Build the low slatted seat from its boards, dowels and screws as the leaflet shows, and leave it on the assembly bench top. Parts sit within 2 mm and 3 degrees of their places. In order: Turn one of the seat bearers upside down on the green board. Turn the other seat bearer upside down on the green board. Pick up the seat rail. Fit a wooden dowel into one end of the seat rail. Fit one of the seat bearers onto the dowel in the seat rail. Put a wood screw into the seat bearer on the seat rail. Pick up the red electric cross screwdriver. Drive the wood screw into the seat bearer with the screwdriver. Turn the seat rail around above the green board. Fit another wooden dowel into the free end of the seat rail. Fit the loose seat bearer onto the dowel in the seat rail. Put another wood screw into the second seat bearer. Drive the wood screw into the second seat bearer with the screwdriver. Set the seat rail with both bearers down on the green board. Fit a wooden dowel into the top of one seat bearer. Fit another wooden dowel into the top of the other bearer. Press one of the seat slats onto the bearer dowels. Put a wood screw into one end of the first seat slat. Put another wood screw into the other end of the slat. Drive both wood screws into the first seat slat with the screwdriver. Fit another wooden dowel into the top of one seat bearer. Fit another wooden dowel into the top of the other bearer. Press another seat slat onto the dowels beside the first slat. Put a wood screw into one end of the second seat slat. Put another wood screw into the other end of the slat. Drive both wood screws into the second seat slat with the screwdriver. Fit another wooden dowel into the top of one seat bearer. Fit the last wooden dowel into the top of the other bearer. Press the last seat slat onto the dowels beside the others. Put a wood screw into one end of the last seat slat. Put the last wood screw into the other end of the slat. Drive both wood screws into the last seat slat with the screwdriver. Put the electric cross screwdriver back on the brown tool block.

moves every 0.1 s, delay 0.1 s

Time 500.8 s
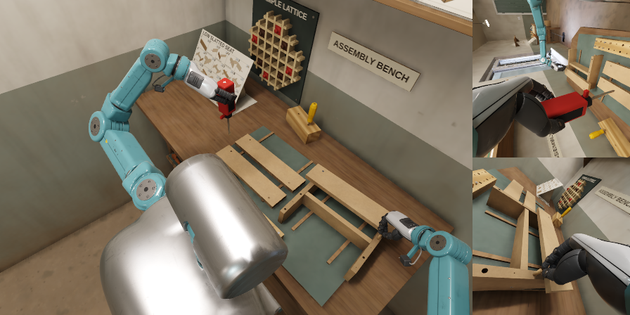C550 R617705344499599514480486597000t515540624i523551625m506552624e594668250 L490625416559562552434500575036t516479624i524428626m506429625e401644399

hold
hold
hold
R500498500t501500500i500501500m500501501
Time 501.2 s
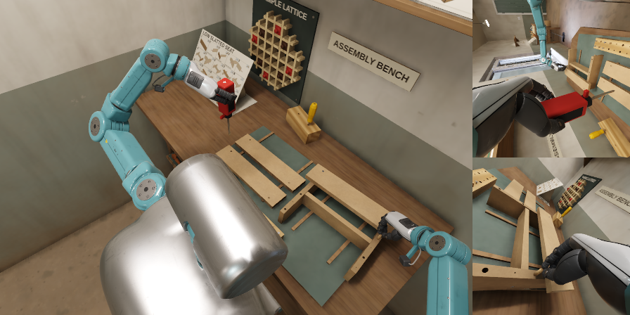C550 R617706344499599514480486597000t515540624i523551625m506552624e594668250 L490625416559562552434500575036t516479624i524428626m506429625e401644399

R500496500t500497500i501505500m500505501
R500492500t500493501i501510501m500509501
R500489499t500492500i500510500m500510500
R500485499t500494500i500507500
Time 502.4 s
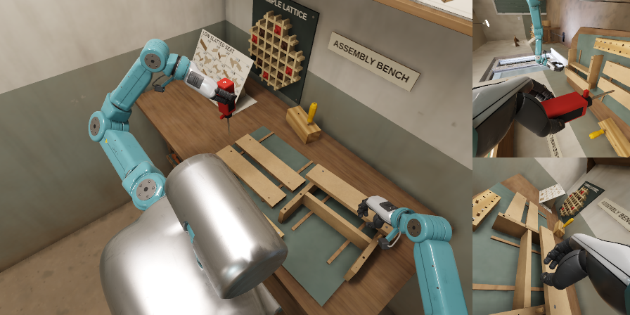C550 R595690348500599511478489597017t515531624i524563625m506563625e596661251 L490625416559562552434500575036t516479624i524428626m506429625e401644399

R438498513498499500500
R437502512498499500500
R437506512497499501500
R438508512498499501500e492500533
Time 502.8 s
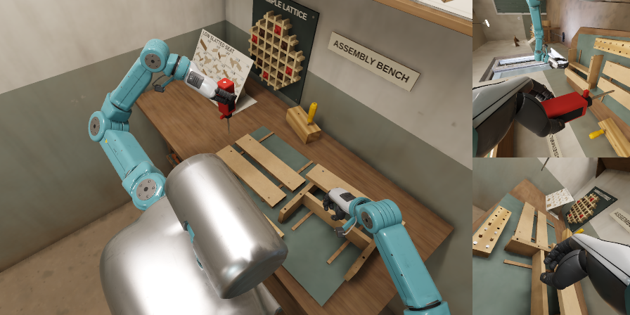C550 R569689353500600508476493597017t515531624i524563625m506563625e595660259 L490625416559562552434500575036t516479624i524428626m506429625e401644399

R438511513498499500500
R439515512498499500500
R440519512498499500500
R443523511498499500500
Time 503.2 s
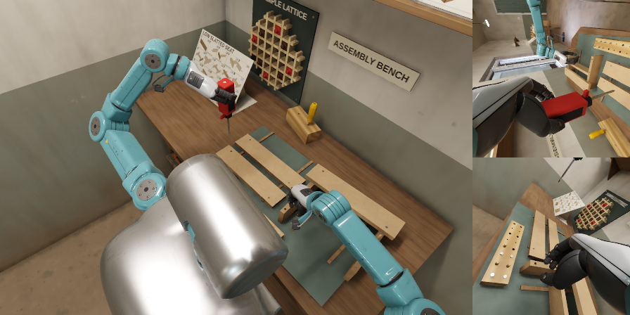C550 R543694358500600504475496597017t515531624i524563625m506563625e590661274 L490625416559562552434500575036t516479624i524428626m506429625e401644399

R447525510498499500500
R455527509498499500500
R465528507
R478529504499499500500
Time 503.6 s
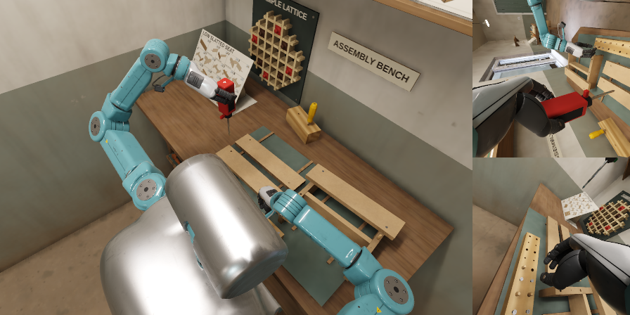C550 R521704362500600501474500597017t515531624i524563625m506563625e580667289 L490625416559562552434500575036t516479624i524428626m506429625e401644399

R490528502
R497518500
hold
hold
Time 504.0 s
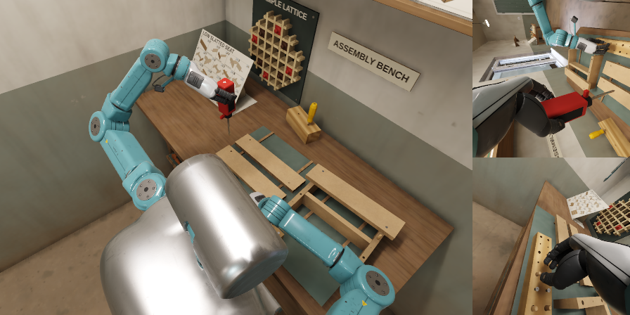C550 R515715363501600500473501596017t515531624i524563625m506563625e575673291 L490625416559562552434500575036t516479624i524428626m506429625e401644399

hold
hold
R501509500
R501517500
R500519500
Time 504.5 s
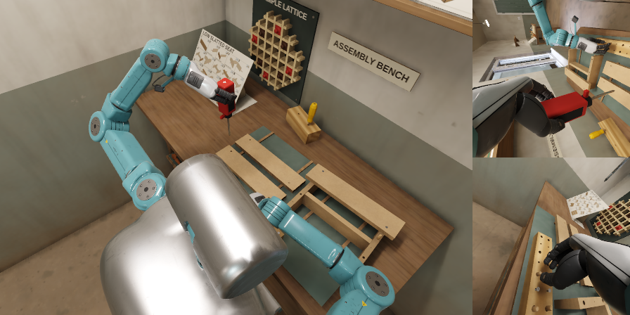C550 R515716364500600500473500596017t515531624i524563625m506563625e575674291 L490625416559562552434500575036t516479624i524428626m506429625e401644399

R500514500
R500508499
hold
hold
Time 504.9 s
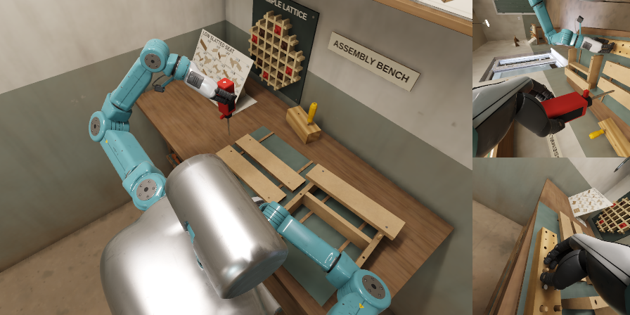C550 R515722363500600500473500596017t515531624i524563625m506563625e574677290 L490625416559562552434500575036t516479624i524428626m506429625e401644399

hold
Rt500504500i500495500m500495500
hold
Rt500504500i500495500m500495500
Rt500504500i500495500m500495500
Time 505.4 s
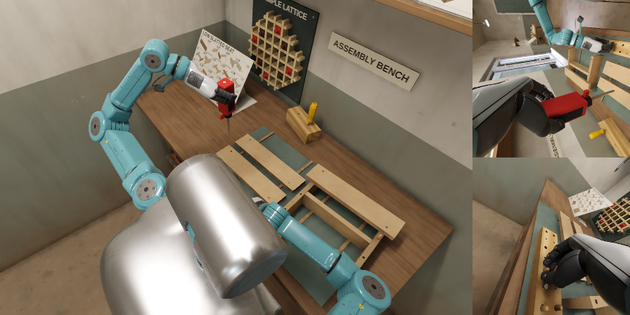C550 R515722363500600500473500596009t515534624i524558625m506559625e574678290 L490625416559562552434500575036t516479624i524428626m506429625e401644399

Ri500495500m500495500
Rt500504500i500494500m500495500
Rt500504500m500496500
Rt500499500i499498499m500499500
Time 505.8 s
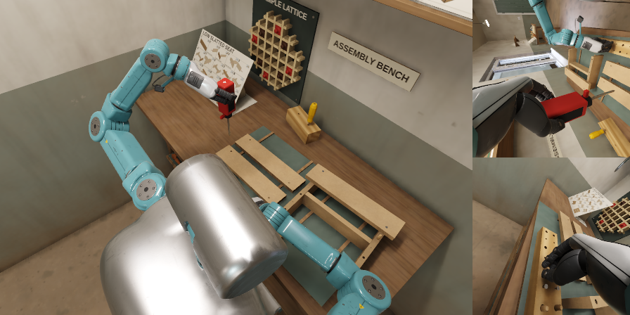C550 R515722363500600500473500596000t515538624i525553626m506553626e574678290 L490625416559562552434500575036t516479624i524428626m506429625e401644399

Rt500501499m500499499
Ri499499499m500500499
Rt500504499i500497499m500498499
R500500500i500497500
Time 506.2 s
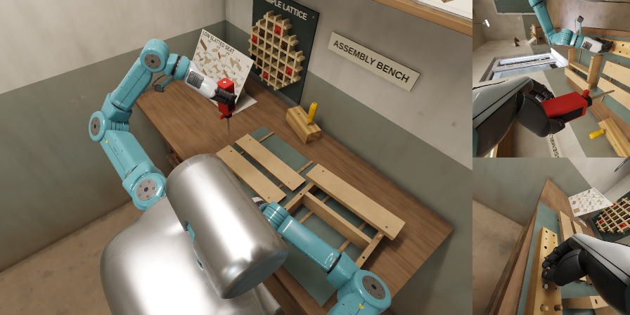C550 R515722363501600500473500596000t515537624i524552625m506552625e575678290 L490625416559562552434500575036t516479624i524428626m506429625e401644399

R500499500e501496500
R500496500e502495501
R500493500e502495501
R500490500e502495501
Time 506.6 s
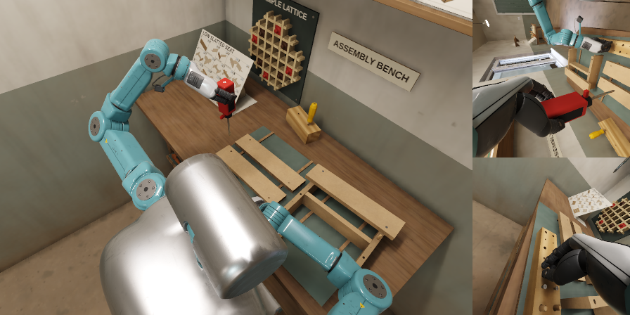C550 R515721363500600500473500596000t515538624i524551626m506552625e575676290 L490625416559562552434500575036t516479624i524428626m506429625e401644399

R500485500e502492502
R500481500e503490503
R501476501e503487504
R504470502e504483504
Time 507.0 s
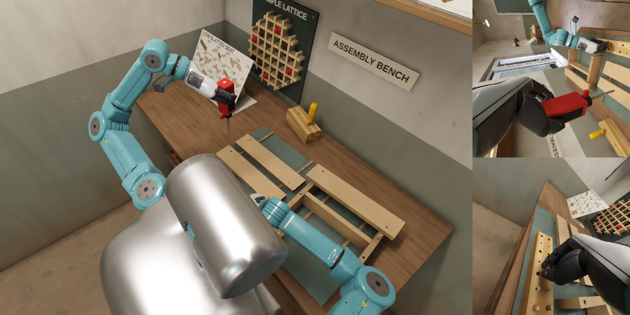C550 R515715363500600500473500596000t515538624i524551626m506552625e576673291 L490625416559562552434500575036t516479624i524428626m506429625e401644399

R513468507500501500500e506481502
R528470514500502500500e509480498
R541474520
R548479524500502500500
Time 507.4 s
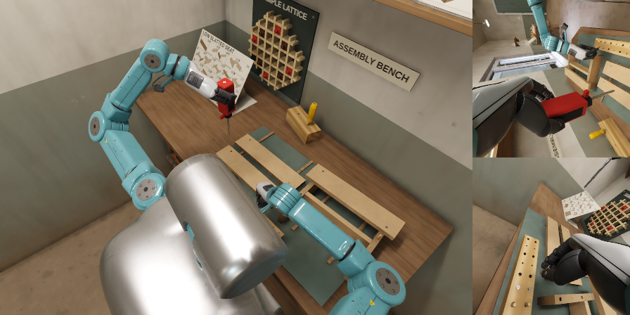C550 R523702368500600500475500597000t515538624i524551626m506552625e578666292 L490625416559562552434500575036t516479624i524428626m506429625e401644399

R551485526500502500500
R551490526500502500500
R548496524501502500500
R542502521501502500500
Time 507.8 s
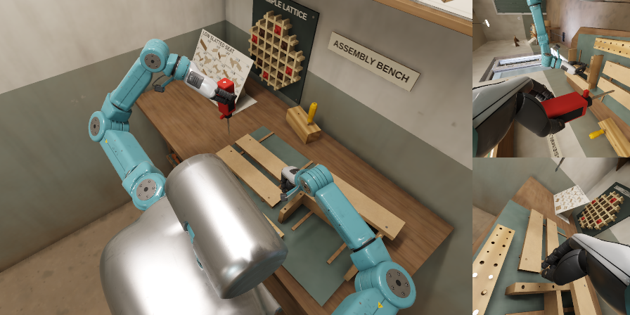C550 R544696378500600499477501597000t515538624i524551626m506552625e580661290 L490625416559562552434500575036t516479624i524428626m506429625e401644399

R534509517500502500500
R525515512500502499500
R515517508
R506517503
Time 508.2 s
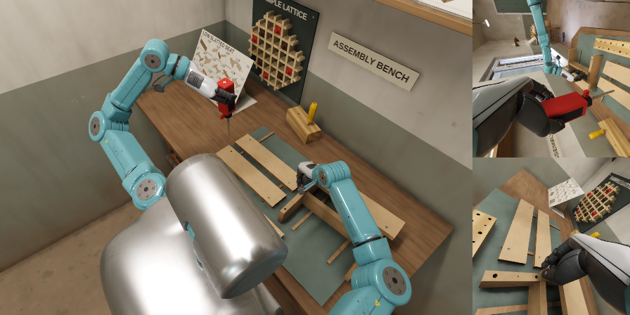C550 R557700385500600499479501598000t515538624i524551626m506552625e579661292 L490625416559562552434500575036t516479624i524428626m506429625e401644399

R501513501
hold
hold
hold
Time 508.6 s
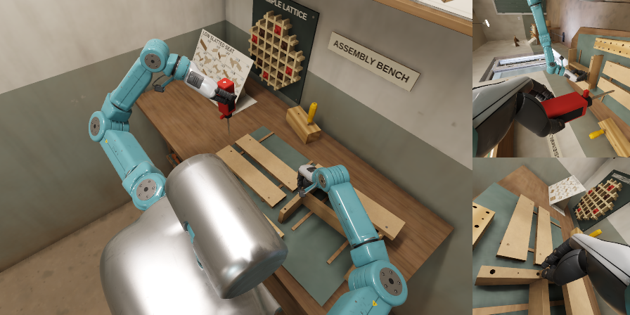C550 R558705385501600500480500598000t515538624i524551626m506552625e578664292 L490625416559562552434500575036t516479624i524428626m506429625e401644399

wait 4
R501502499501500502500
R501504499502500504500
R501505499502500505500
R501504499502500504500
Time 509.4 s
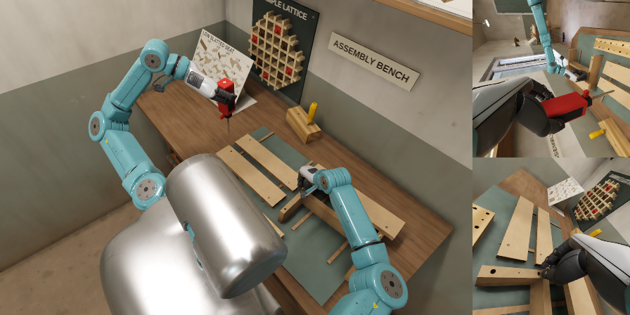C550 R558706385497600501480498598000t515538624i524551626m506552625e579665291 L490625416559562552434500575036t516479624i524428626m506429625e401644399

hold
hold
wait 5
R500501500
hold
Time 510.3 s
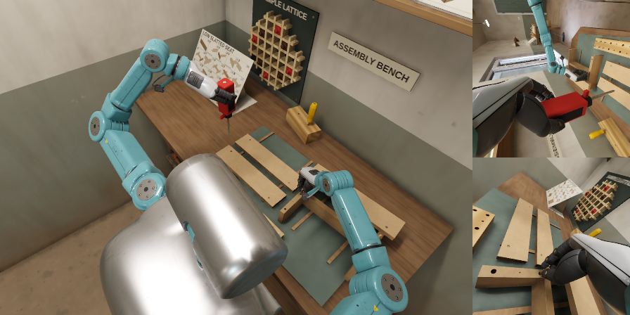C550 R558707385494600503480496598000t515538624i524551626m506552625e579667290 L490625416559562552434500575036t516479624i524428626m506429625e401644399

R500502500
R500503500e501498500
R500503500
R500503500
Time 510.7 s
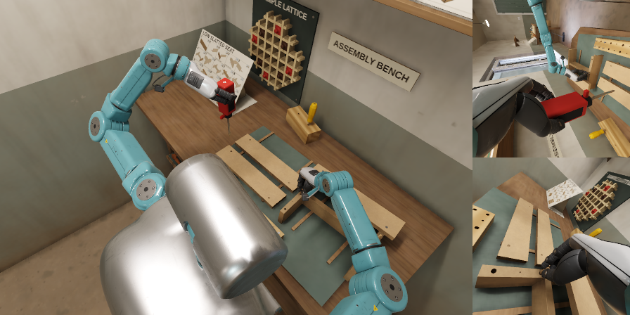C550 R558708385494600503480496598000t515538624i524551626m506552625e579667290 L490625416559562552434500575036t516479624i524428626m506429625e401644399

R500503499
R500503499
R500502500
hold
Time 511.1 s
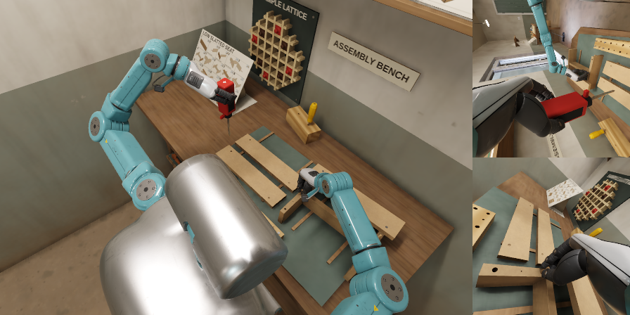C550 R558708385494600503480496598000t515538624i524551626m506551625e579667290 L490625416559562552434500575036t516479624i524428626m506429625e401644399

hold
hold
hold
hold
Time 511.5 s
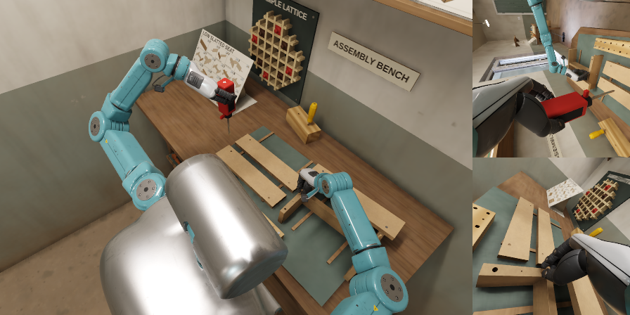C550 R558709385494600503480496598000t515538624i524551626m506551624e579667290 L490625416559562552434500575036t516479624i524428626m506429625e401644399

hold
hold
hold
hold
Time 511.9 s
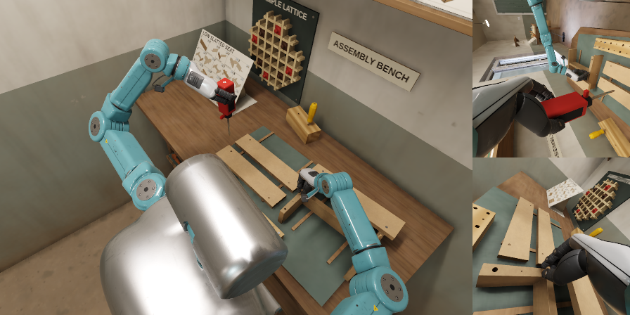C550 R558709385494600503480496598000t515538624i524551626m506551624e579667290 L490625416559562552434500575036t516479624i524428626m506429625e401644399

Rt500497501i500504501m500506502
Rt500479503i503522503m501525504
Rt500461501i501540501m502542502
Rt500461499i502541499m500539499
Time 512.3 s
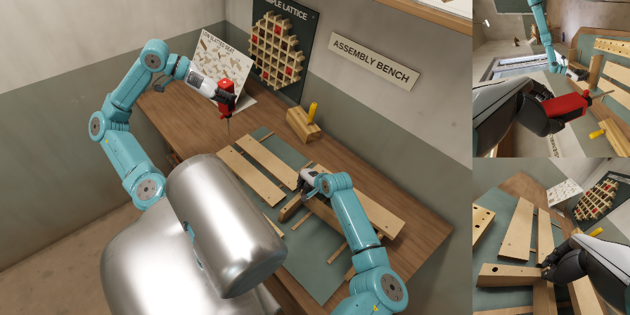C550 R558709385494600503480496598012t515532626i525558628m507560627e579667290 L490625416559562552434500575036t516479624i524428626m506429625e401644399

Ri497528497m499526497
hold
hold
hold
